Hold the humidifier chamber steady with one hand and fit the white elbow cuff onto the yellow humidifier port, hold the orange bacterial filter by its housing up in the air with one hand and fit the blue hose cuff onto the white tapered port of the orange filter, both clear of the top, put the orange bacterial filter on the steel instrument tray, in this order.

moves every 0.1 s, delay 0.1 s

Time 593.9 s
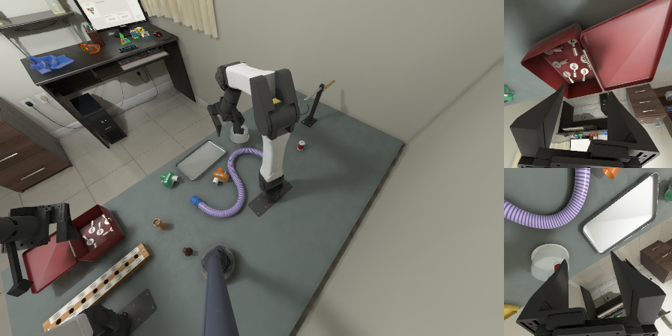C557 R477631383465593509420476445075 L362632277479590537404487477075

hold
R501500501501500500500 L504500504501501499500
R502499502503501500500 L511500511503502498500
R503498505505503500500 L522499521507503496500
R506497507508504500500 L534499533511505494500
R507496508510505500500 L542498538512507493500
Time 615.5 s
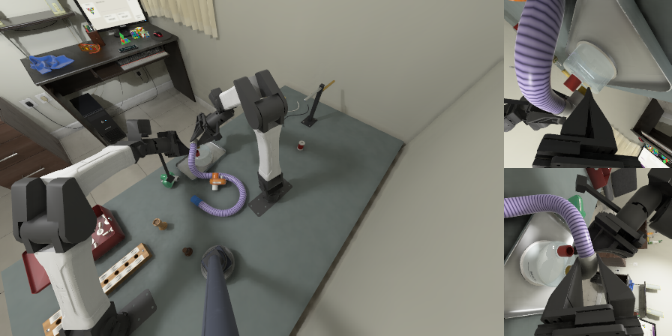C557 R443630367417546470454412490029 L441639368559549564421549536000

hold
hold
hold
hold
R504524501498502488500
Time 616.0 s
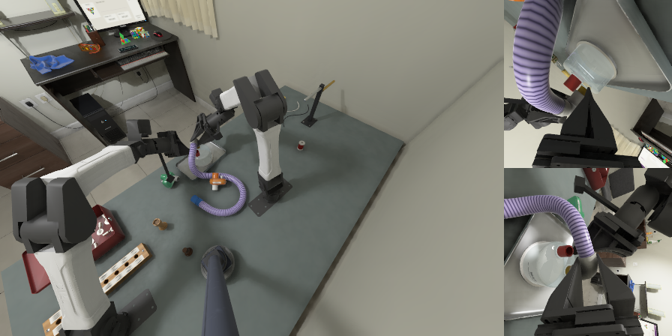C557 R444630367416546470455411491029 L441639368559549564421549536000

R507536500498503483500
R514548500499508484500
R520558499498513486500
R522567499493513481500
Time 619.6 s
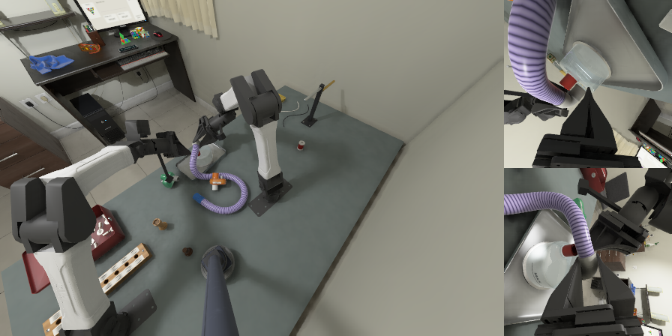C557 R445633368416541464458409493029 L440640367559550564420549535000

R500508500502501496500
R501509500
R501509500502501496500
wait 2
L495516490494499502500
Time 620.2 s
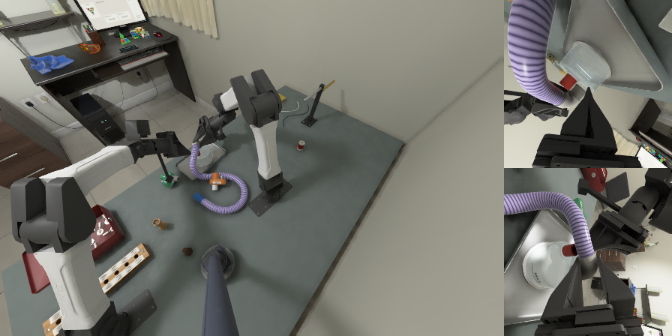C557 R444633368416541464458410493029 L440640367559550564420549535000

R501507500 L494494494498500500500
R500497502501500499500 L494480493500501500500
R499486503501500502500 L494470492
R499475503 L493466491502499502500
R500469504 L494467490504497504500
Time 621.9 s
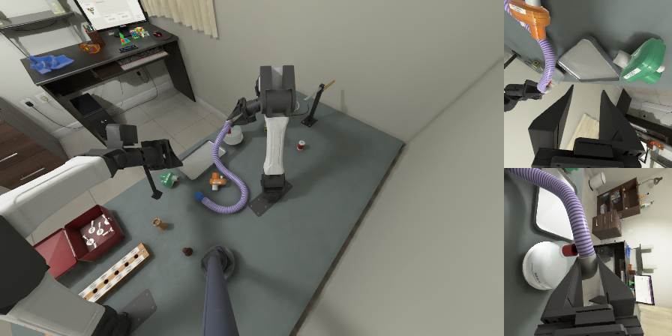C557 R481629398410544495456411507029 L433632346535565567407534516048

R513500515 L494496463497492510500
R504507507499503504500 L492496462497491511500
R500510504 L492496460497491511500
R499509502 L492496460498491511500
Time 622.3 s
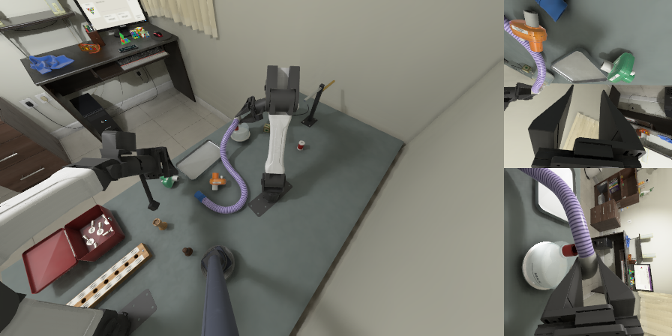C557 R488632404410544501457411510029 L431630334521571568403523506048

R498508501 L492496461498492512500
R498507500 L491496463498492512500
R498507500498501504500 L492496469499493509500
R498508499498501503510 L494498476499495507500
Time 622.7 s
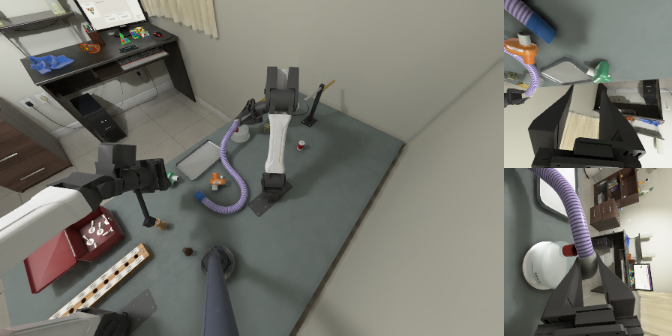C557 R488635405410543501458410510029 L428629321503574567400508495048

R499506499498500502509 L497499485
R499503499498500502500
hold
L500501496500499500500
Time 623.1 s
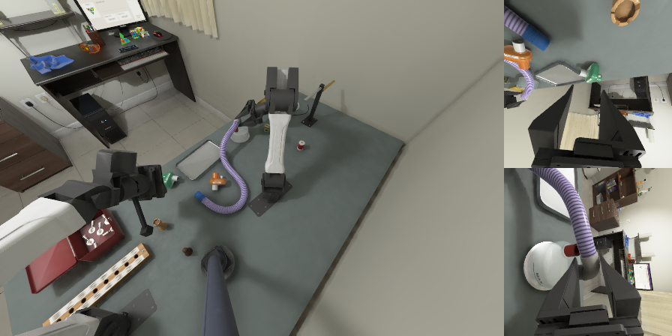C557 R487636405409542501459410511038 L426628316496574567400502491048

hold
hold
L500499497
hold
hold
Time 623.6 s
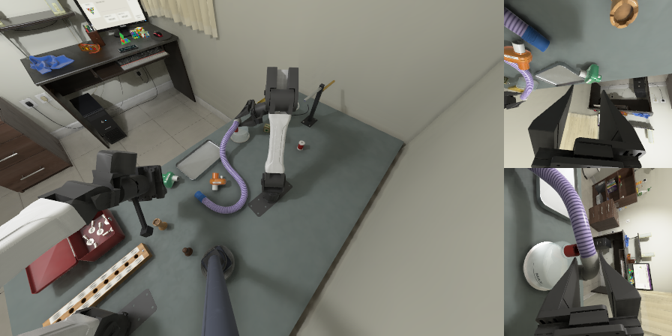C557 R487636405409542501459410511038 L426628316496574567400502491048

hold
R506501502500500501500 L501499497500503503500
R513500503500500500500 L501499496499508506500
R520498503 L502499495498515510500
R524496501501500499500 L503498494497520513500
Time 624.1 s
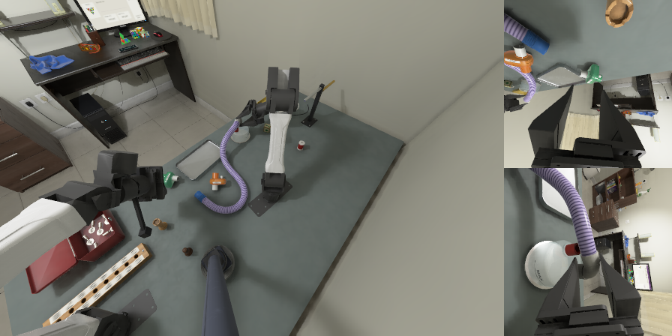C557 R490636405409542501459410511038 L426628315496575566400497497048

R516496494502501496500 L505496494497524515500
R503495485503501492500 L506495495498526516500
R492493473505502487500 L506493496498526515500
R486489463508503482503 L506492496498526515500
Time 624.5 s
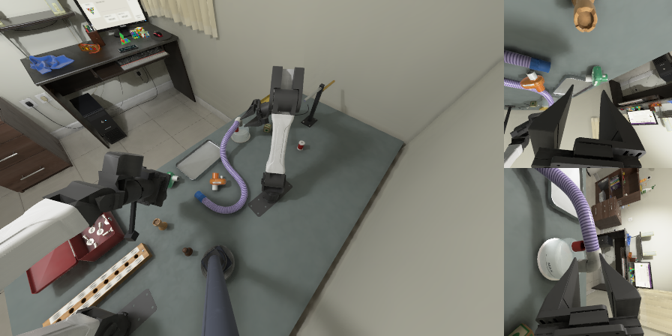C557 R494634402412547503454412510038 L427629313500577563406478527048

R483489456509503480500 L507492495498526515500
R484494455509503480517 L508493494498526515500
R487500460507504482500 L508494493498526515500
R490503467505503484534 L507495492498526515500
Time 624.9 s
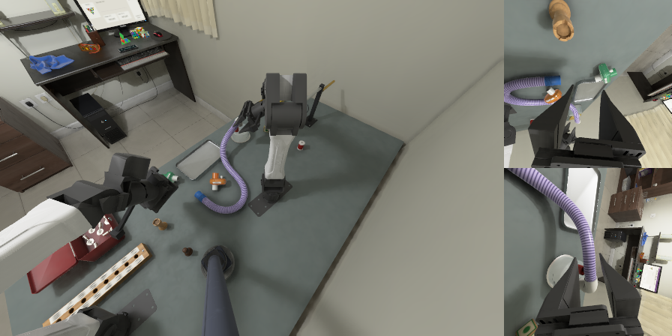C557 R487630386425565512434424502038 L429628311504581559426463556048

R492503472505503486500 L506495492498526516500
R491502473506503487509 L505496491498526516500
R489501468507503485500 L503498490497526516500
R487502462508503483500 L501500488497526517500
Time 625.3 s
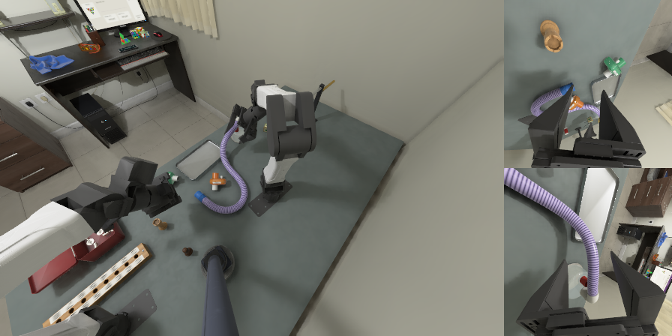C557 R483630375438576519422437500075 L431627308506583555457453577048

R486503456508503481500 L500502488496525517500
R486506453507504480500 L501502488496525518500
R485506454507504481500 L501501489497525518500
R485507457507504482500 L501500489497525518500
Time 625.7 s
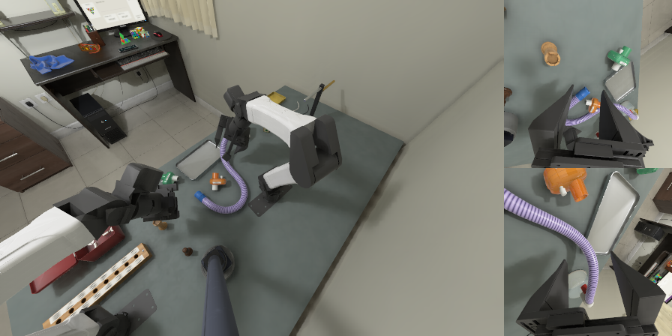C557 R476630359459586530410457498075 L431627305505587549494451587048

R486509457507503482500 L501499489497525517500
R486508456508502481500 L501499490497525517500
R484508457508502482500 L500500490497525517500
R483510458508501484500 L499500491497524517500
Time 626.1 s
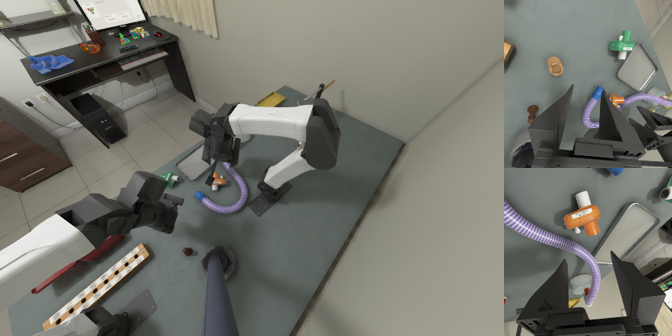C557 R470634343482590539402480500075 L432627302502589545532457584048

R487510466507501487500 L499500492497520514500
R492506476505500490500 L500500494498514510500
R496502487504500494500 L500500495499508506500
R497500495
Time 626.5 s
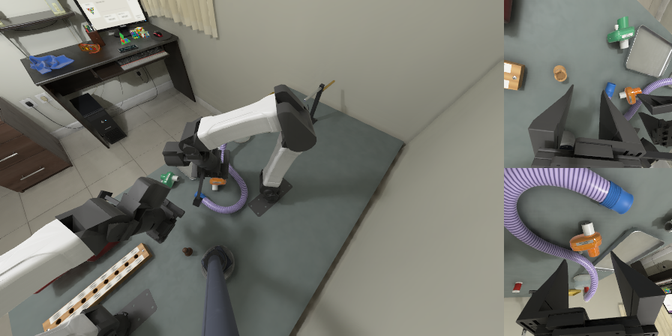C557 R466638331497589545400496500075 L433627301499591542556466575048

L498500497
L498500497500501502500
R499501502
R502515507500499498500
R506531512500497497500
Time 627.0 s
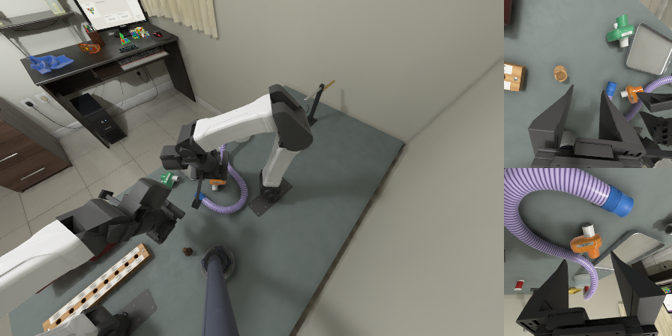C557 R466639330498589545400497500075 L433627300498591542558466574048

R508537513
R506532510
R502524507
R502520506
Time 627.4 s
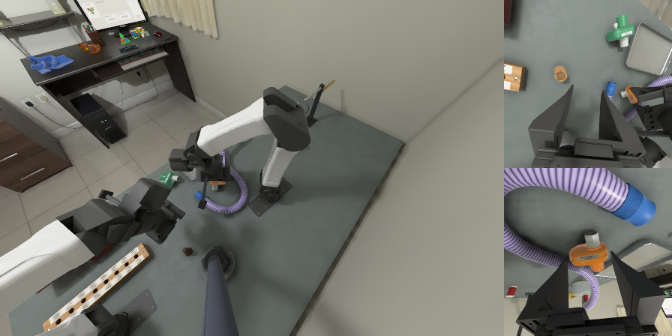C557 R467649334498589546400499498075 L433627300498591542558466574048

R502516505500500498500
R502513503
R502509502
hold
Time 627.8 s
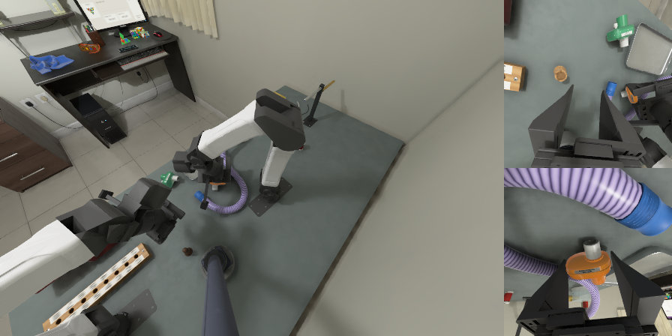C557 R467654335498589546400499498075 L433627300498591542558466574048

R502504501
hold
R502504501500500499460
R502503501500500499460
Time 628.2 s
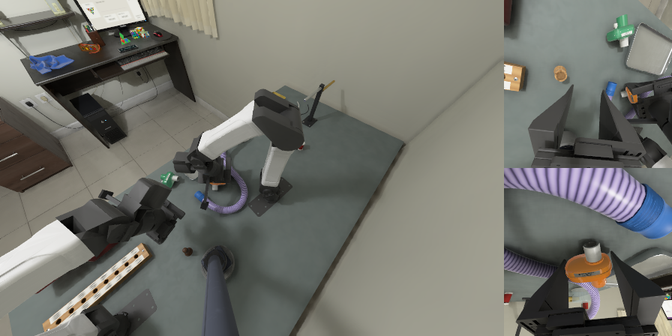C557 R467655336499589546400499498074 L433627300498591542558466574048

R502503501500500499460
R502503501500500499490
R502498501500500499490
R502488501500500499490
R501475501
R497461500
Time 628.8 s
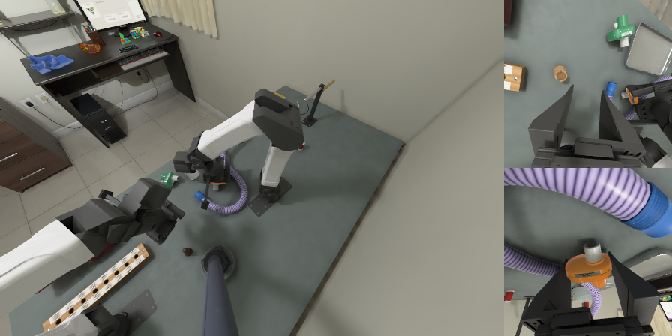C557 R468653336501589546400502498067 L433627300498591542558466574048

R495461500
R497475500
R499489500
hold
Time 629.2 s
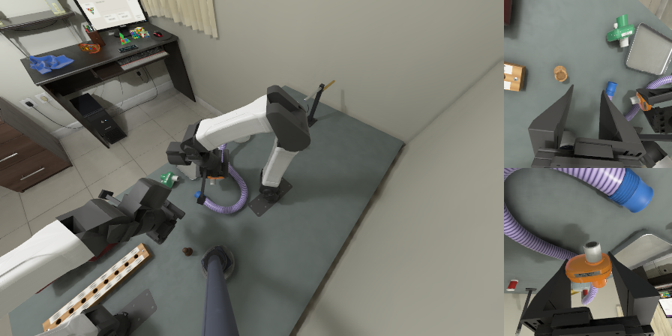C557 R468643336500589546400501498067 L433627300498591542558466574048

hold
R494493499497497501500
R491491498493494500500
R485488496487489498500
R480488496482486496500
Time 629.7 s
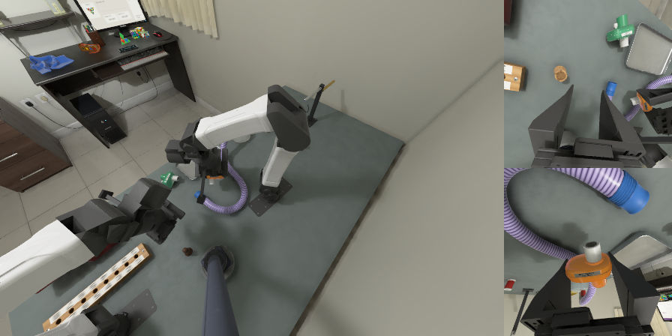C557 R466642335498591542400501494067 L433627300498591542558466574048

R476489496479482497500
R476490495479481499500 L498500498
R476492496480480502500 L502501501
R475494496481480504500 L507503506500501501500
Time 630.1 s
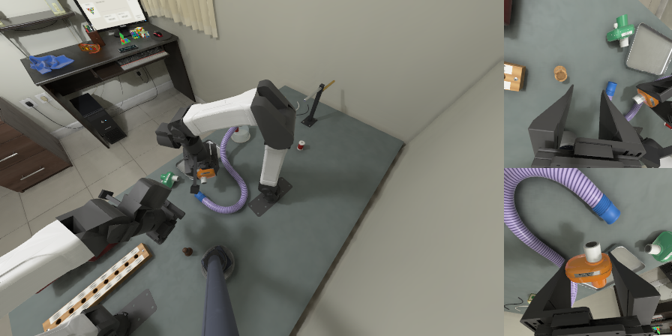C557 R458638334494598518404499472067 L433627300498591542558466574048

R474497498481480506500 L515506513
R472499498482479509500 L522506521501500499500
R472500498483479512500 L527506525
R473501497485480514500 L528506526503499499500
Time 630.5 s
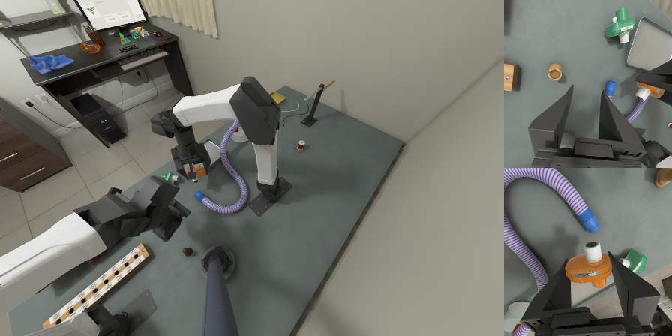C557 R449637332486599491415484449067 L437630304498591541559468574048

R473503498486481516500 L529508526
R472504498487481517500 L529508526
R472506498487481519500 L529509526
R474507497489483519500 L527509524
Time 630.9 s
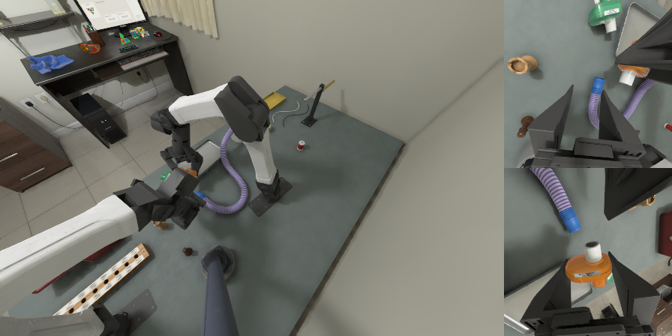C557 R440639331474591468436459435067 L447633312499591542558466574048

R479506498491487516500 L522507520501500499500
R484505499494490513500 L516505515
R490503500496494508500 L510503510
hold
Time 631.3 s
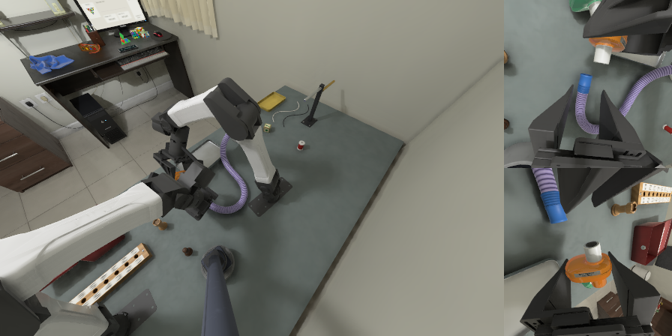C557 R433642330464580453459441431067 L454636319499591542558466574048

hold
hold
L506519503500501499500
L507537503499503498500
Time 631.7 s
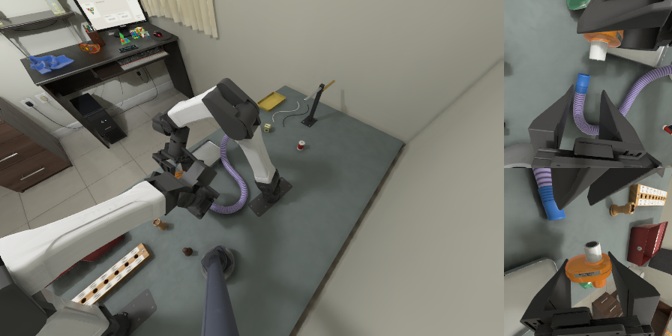C557 R433642329463579451462439431067 L455637320499591543558466574048

L503544502
L499537502498501500500
L497526504
L497519504
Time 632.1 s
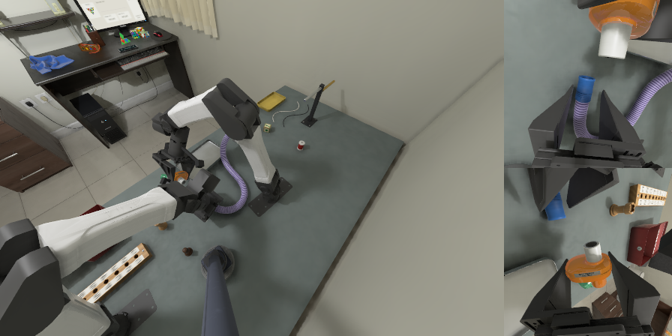C557 R433642329463579451462439431067 L457649322502590543559465573048

L497516502
L497515501498501501489
L498514500
L498513498
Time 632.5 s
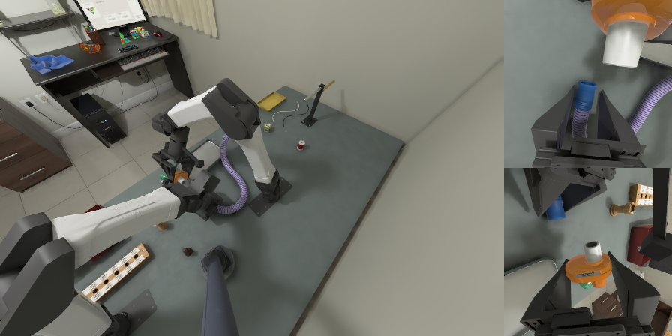C557 R433642329463579451462439431067 L456652323501590543559465573037

hold
L498512498499500500463
hold
hold
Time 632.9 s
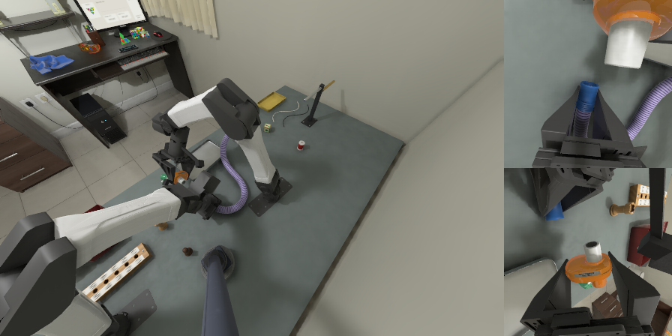C557 R433642329463579451462439431067 L456652323501590543559464573028

hold
L498506498
L499496498
L499485498
L499473498
L501467502
L503469505
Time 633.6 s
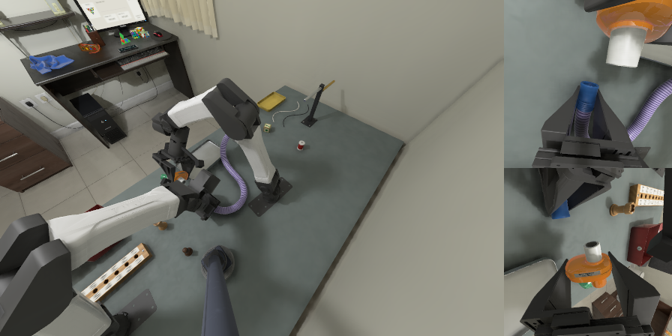C557 R433642329463579451462439431067 L455649321499592540560469574028

L503478505
hold
hold
hold
L500488502504497501500
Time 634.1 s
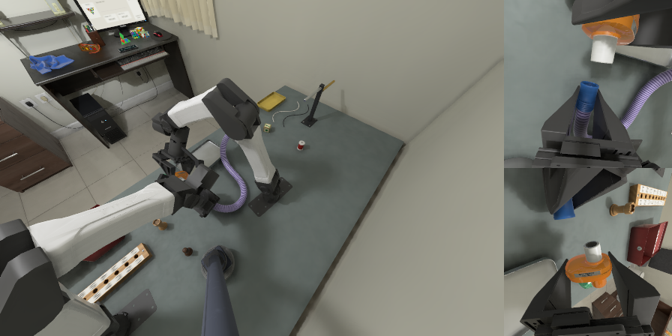C557 R433642329463579451462439431067 L455644322500591541559467573028

L499484502507494505500
L495478503511489509500
L496476502514487512500
L497479502513488512500
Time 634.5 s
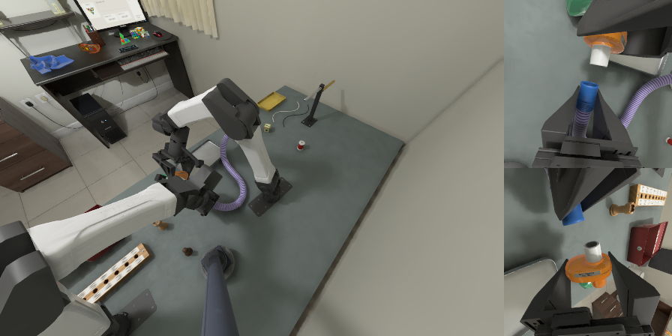C557 R433642329463579451462439431067 L453640322488587548555465576028

L497485502510491510500
L495492503506495506500
L495497504
L498500503
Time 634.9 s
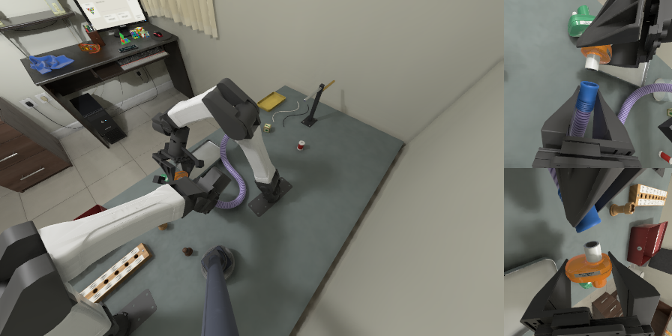C557 R433642329463579451462439431067 L451635323474579555551462577028

hold
hold
L494506503500499502500
L490510504500498503500
L489509504
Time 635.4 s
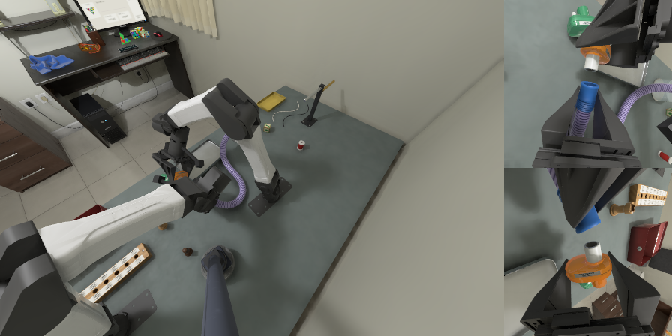C557 R433642329463579451462439431067 L451635323475579556551462577028

L491505503500499502500
hold
L496503502500500501500
hold
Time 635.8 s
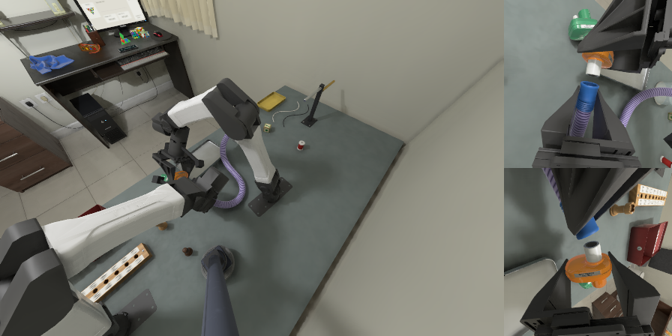C557 R433642329463579451462439431067 L449636324473579555550462578028

hold
L495503504
L494503506500499500500
L492503506
L493503505
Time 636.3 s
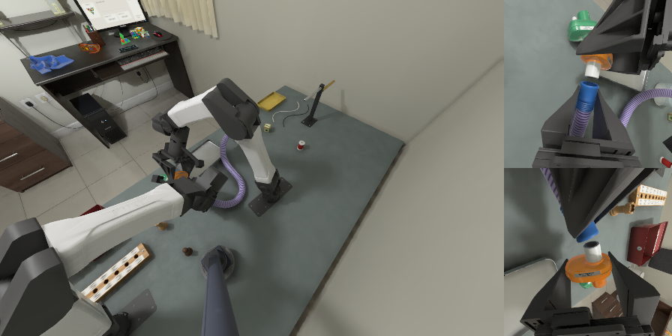C557 R433642329463579451462439431067 L448636325473579556550462578028

L494503505
R498501501 L494502504
R500503502500500499500 L493496504501500501500
R502505503500500498500 L492489504502499502500
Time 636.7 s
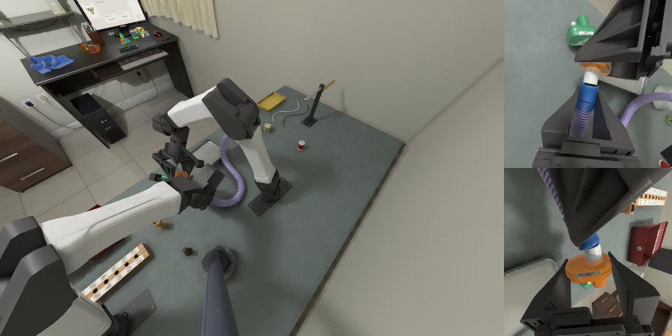C557 R433642330463579451462439431067 L446636327473579556550462578028

R504506503501500497500 L493487504502499501500
R505506502 L493486504501500498500
R505506501500500497500 L492485504499501494500
R506505499499499496500 L491484504497502491500
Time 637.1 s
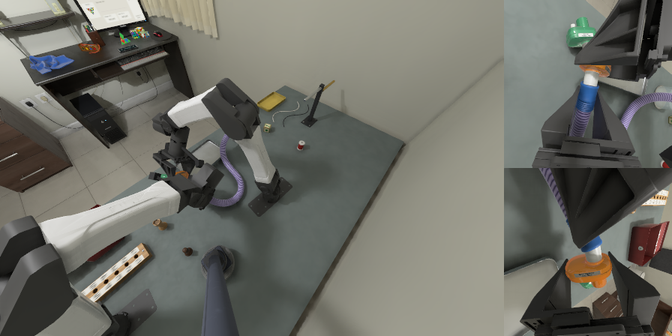C557 R433642330463579452461440430067 L446636327473579555550463578028

R507503496498499496500 L490485505496503490500
R508501494497500496500 L488486507495503490500
R509498492496500496500 L487487508496502492500
R511496490495499495500 L486489508498500495500
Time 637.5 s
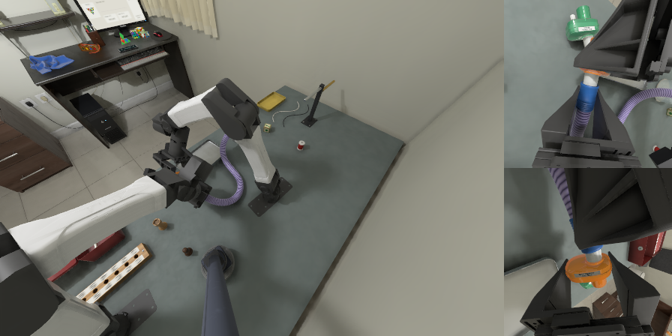C557 R433642329464579451461439431067 L445635327488587548550463578028

R511496489
hold
hold
R521496482492498490500 L475489511505497507500
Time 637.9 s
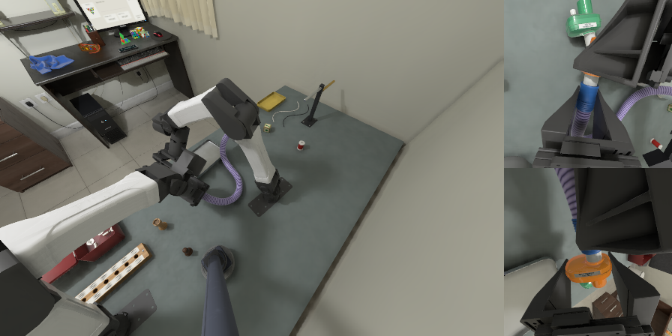C557 R433642329464579451461439431067 L445635327494589544550464579028

R530496474489498485500 L464489515506497512500
R537495471488497482500 L460487517507492512500
R543495469488497479500 L457483520508486511500
R549496466488497476500 L452481523508481512500
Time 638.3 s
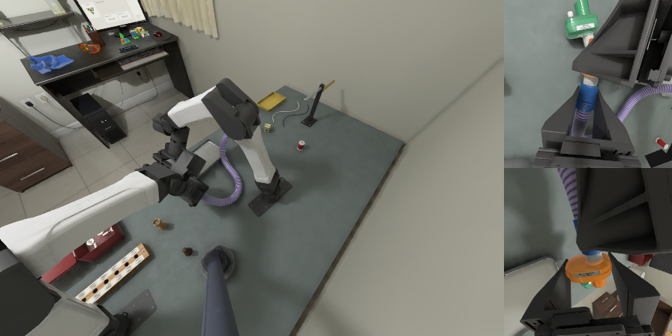C557 R433642329464579450461439431067 L444635328493590544554467577028

R555495462487496473500 L447478525508479512500
R564492457484496470500 L438474528510483513500
R573487450480495466500 L428470531512488513500
R578486447478495464500 L423467531516486517500
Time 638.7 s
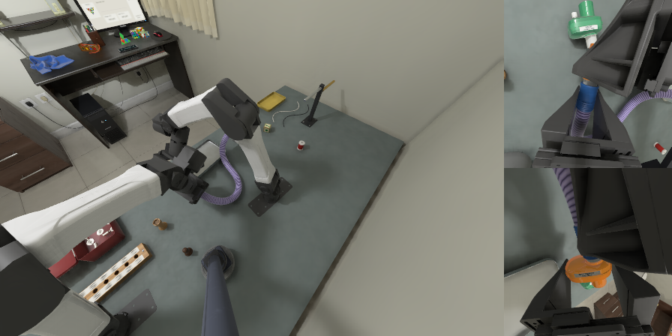C557 R434642328466580450460440431067 L443635328493592539551470581028

R581483445475495463500 L418464531521481521500
R585482442473495460500 L415462531524476524500
R587480438470495459500 L411459531526473526500
R585480439466496463500 L405456530530472525500
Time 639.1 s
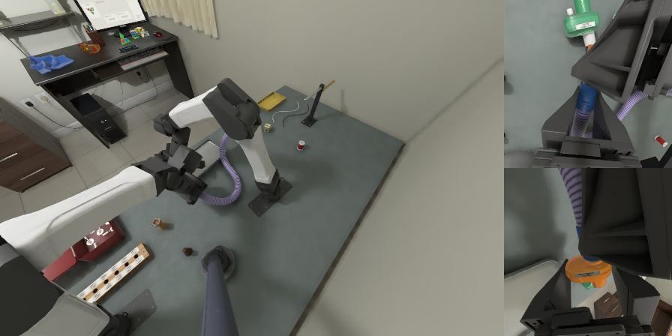C557 R435642327465579450460439431067 L442636328496592539553469579028

R580480440461497467500 L401454529534471523500
R575481441458497470500 L401454526536470520500
R571482443459497470500 L403455524534469518500
R574480442467495464500 L407455524525469523500
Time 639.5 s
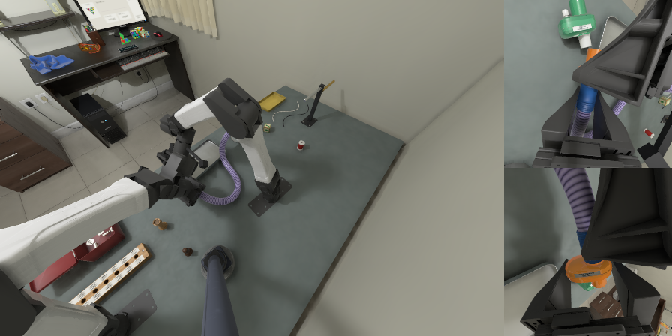C557 R434642327459570442465429439067 L441635329501585552550455574028

R578479442476493457500 L413457525515470528500
R574483446483492457500 L424462525509473527500
R567489454488493461500 L436469525507477524500
R557493464491495467500 L448477523508481520500
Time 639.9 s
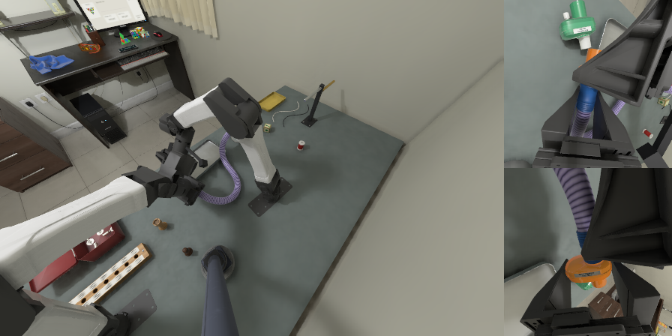C557 R434641327460572443464431437067 L441635329499588547551459576028

R546495474492497474500 L460482520508485515500
R533497480494497481500 L470488513506489511500
R520499486497498488500 L480496505503492508500
R507499494500499494500 L491502499500495504500
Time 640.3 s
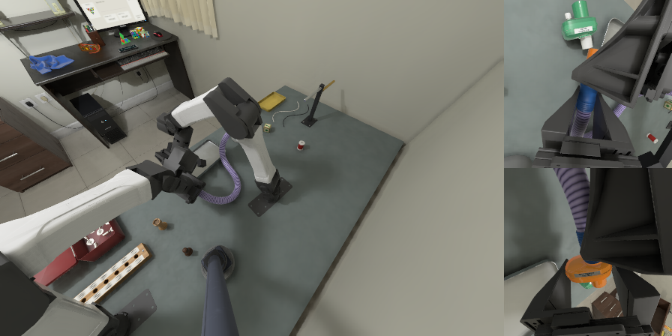C557 R434642328462576447462435434067 L443635329499590544551463578028

R495498502503500500500 L502508493497498501500
R484496511507501505500 L512512487494501497500
R475494518509502509500 L520514483492503495500
R473494519509502511500 L520515482491504495500
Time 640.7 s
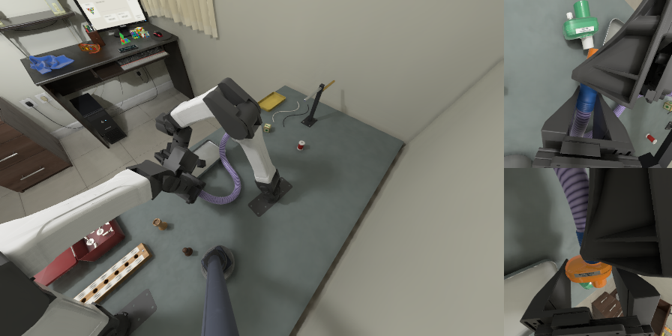C557 R433642329461577449462437433067 L444635329501590544551462577028

R475494515507501510500 L517514484492503496500
R487496503503500505500 L506509493496501500500
R500499491499499500500 L496504501499499503500
R503500491498499499500 L494503503500499503500
hold
L497503503500499502500
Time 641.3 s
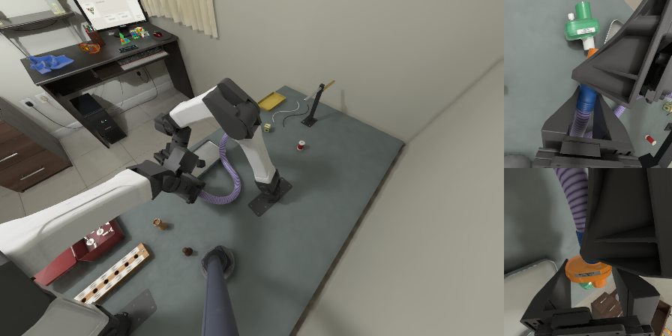C557 R433642329462577449463437432067 L443635329499590544550462578028

hold
R503500492498499498500 L498503503500499502517
L498503504
L497502506
L499499506501499501500
